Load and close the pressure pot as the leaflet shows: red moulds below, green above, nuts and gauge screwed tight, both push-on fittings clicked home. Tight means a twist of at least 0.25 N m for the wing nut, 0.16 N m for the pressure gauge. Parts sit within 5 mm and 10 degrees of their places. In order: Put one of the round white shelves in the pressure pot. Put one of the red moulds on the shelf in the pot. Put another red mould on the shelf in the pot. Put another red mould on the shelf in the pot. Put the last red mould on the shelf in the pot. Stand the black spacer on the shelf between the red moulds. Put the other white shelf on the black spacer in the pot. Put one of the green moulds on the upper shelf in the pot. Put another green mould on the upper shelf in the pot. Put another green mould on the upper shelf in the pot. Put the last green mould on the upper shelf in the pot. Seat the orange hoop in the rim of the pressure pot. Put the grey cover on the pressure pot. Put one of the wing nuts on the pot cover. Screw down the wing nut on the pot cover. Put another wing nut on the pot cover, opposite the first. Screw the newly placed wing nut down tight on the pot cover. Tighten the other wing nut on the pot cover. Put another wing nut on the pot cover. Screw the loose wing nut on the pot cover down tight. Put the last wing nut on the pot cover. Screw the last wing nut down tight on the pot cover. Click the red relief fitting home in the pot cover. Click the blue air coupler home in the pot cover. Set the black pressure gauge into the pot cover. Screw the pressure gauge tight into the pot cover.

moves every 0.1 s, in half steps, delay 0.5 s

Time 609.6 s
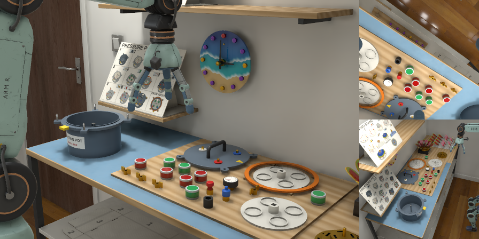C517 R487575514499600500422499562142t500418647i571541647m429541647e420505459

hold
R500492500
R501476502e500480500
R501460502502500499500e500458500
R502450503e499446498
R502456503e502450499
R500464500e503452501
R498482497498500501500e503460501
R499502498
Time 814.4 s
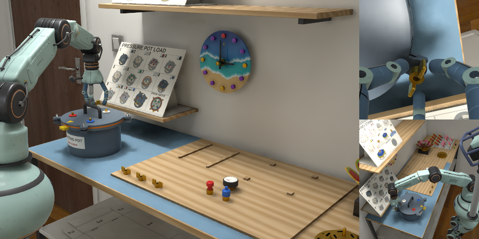C517 R404629718500600500503500600045t500477647i520511646m461523651e390544635

R498500455m498499499
R482500460m498499500
R467500470m498499499
R461500488m500499500
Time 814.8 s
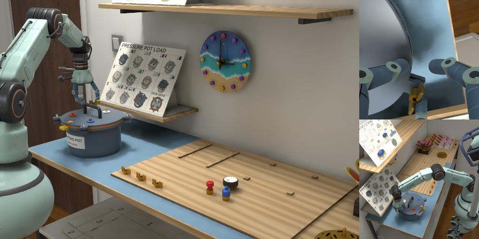C517 R395628713500600501502499600053t500477647i520511646m453534650e385536631

R459500505
R463500521
R473500534
R487502542m509505501
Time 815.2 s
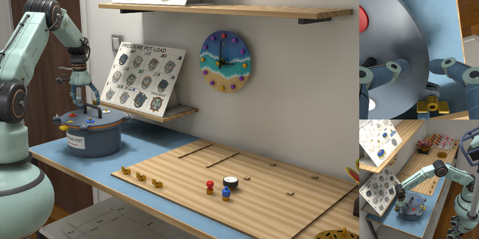C517 R394628705500600501502499600062t500477647i520511646m443542647e385529627

R503502542m503503500
R520502535
R533500525
R538500511
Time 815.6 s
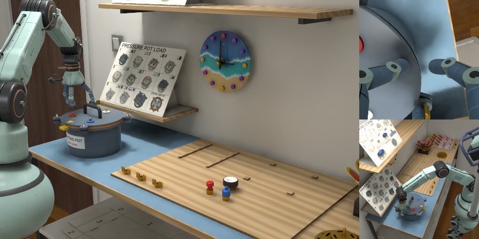C517 R386628706500600500504500600063t500477647i520511646m438536647e381528627

R539502496
R535502480m498501500
R523500468
R511500462
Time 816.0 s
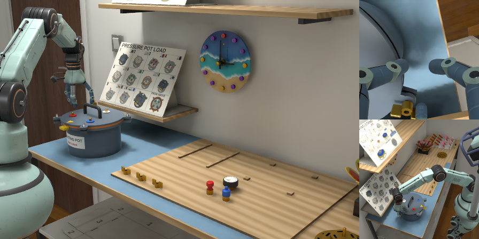C517 R387628714500600500503500600059t500477647i520511646m445536648e381535632

R496500461
R481500467
R467500475
R462500489m502497500
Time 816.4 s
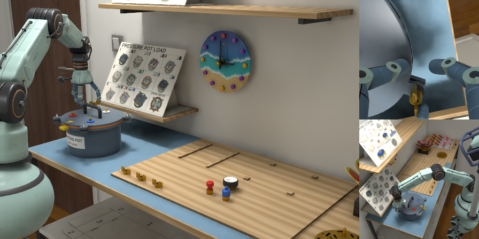C517 R395628712500600500502500600060t500477647i520511646m445539648e385536631

R459500505m505497501
R463500521
R470500533
R484502541
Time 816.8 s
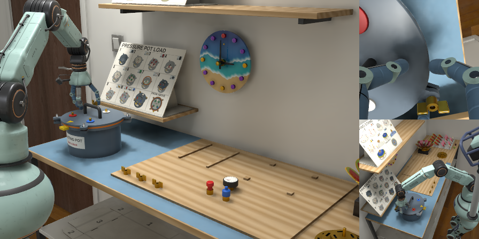C517 R393628705500600500502500600064t500477647i520511646m440543647e385529627

R501502546m503505500
R519502538
R531500526
R537500509
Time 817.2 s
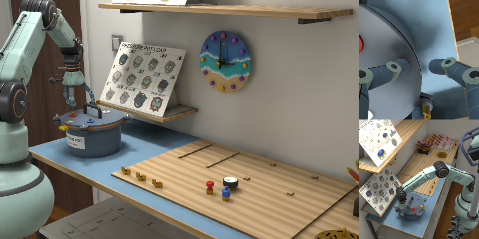C517 R387628706500600500504500600064t500477647i520511646m435533647e381528627

R538502494
R533500481m498500499
R523500471
R509500463m498499500
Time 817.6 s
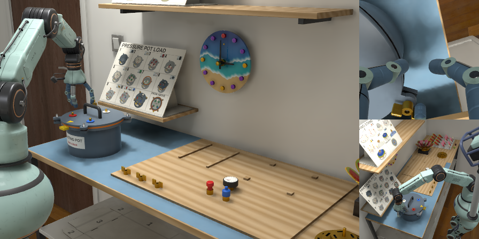C517 R388628714500600500503500600059t500477647i520511646m443535648e381535632

R494500462
R480500465
R468500477m500498500
R460500490
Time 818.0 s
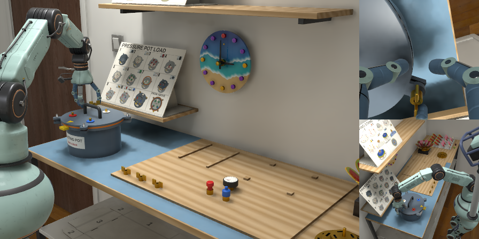C517 R395628712500600500502500600060t500477647i520511646m444538648e385536631

R459500505
R465500520
R473500534
R487500542m505503501
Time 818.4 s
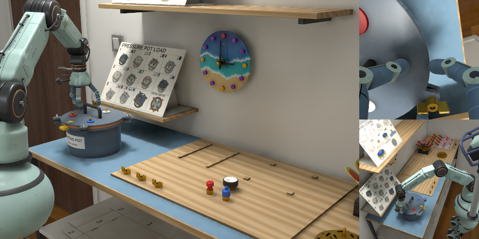C517 R393629705500600500502500600064t500477647i520511646m439541647e385529627

R501502546
R519504538
R532502528m498506499
R538500511
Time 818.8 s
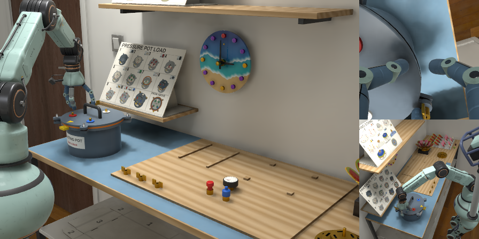C517 R387628706500600500504500600064t500477647i520511646m433532646e381528627

R538500494m498501499
R534500479
R523500468
R509500463m497499500
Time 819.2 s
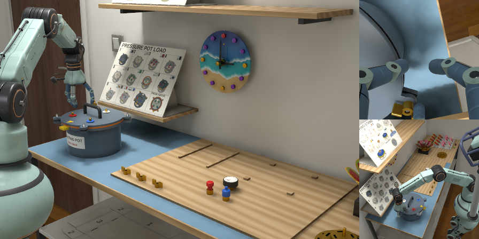C517 R388629714500600500503500600060t500477647i520511646m442534648e381535632

R494500462
R478500469m499498500
R467502478
R461500492
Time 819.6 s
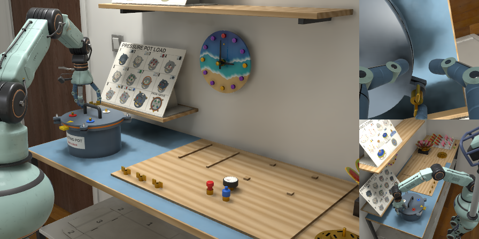C517 R395629712500600500502500600060t500477647i520511646m444537647e385536631

R462500506m504497501
R466500521
R475500533m504500501
R487500542
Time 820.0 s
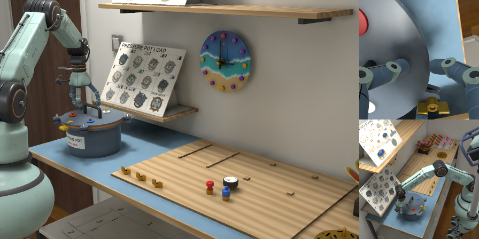C517 R393629705500600500502500600064t500477647i520511646m438540646e385529627

R502502545
R521504537
R534502527
R538500511m498503499
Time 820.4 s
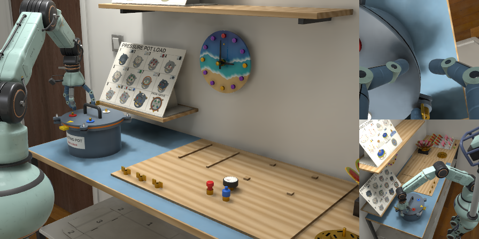C517 R386629706500600500504500600065t500477647i520511646m433531646e381529627

R537500497
R525500495
hold
R502500499
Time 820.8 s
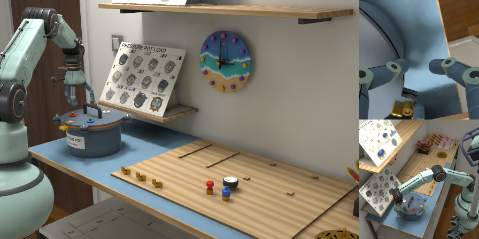C517 R388629714500600500503500600060t500477647i520511646m442534648e381536632

Rm498500500
R502496499t500497500i503502500m503495499
R502480499m508492499
R502456496
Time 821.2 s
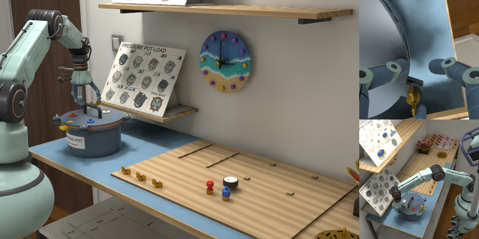C517 R394629714500600500502500600060t500477647i520511646m443536647e384537632

R508428486500504500500m509492500
R515414471500510500500m511492500
R530428444500512500500m511493500
R544454420499512498500m511494500
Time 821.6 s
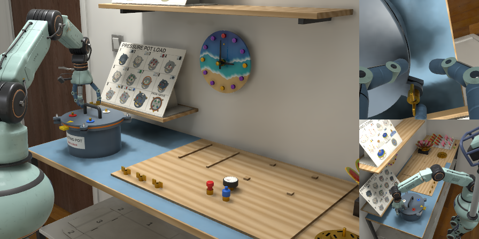C517 R394628714500600500502500600060t500475647i521512646m445535647e385537632

R550478410497512499500m510494500
R554494405498514501500m510494500
R554508405498516501500m510494500
R554514405500516500500m510494500
